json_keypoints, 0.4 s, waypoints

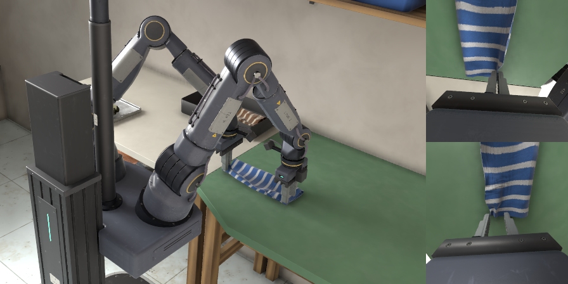R 372 -367 30, 11 0 -99, 99 2 11, 32. L 372 -124 27, 7 0 -100, -100 -1 -7, 3. Base. Camera -805 -975 919, 69 54 -49, 64 -77 7
{"right": {"points": [358.9, -367.6, 149.5, 345.9, -368.0, 27.4, 397.3, -366.7, 32.9]}, "left": {"points": [363.2, -123.3, 146.9, 360.3, -123.7, 26.4, 383.3, -123.5, 28.0]}, "base": [0.0, 0.0, 0.000]}

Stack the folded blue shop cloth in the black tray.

{"right": {"points": [359.9, -367.0, 133.5, 346.9, -367.7, 11.5, 398.3, -366.3, 17.0]}, "left": {"points": [363.2, -123.3, 146.9, 361.8, -123.8, 26.5, 381.7, -123.6, 27.9]}, "base": [0.0, 0.1, 0.000]}
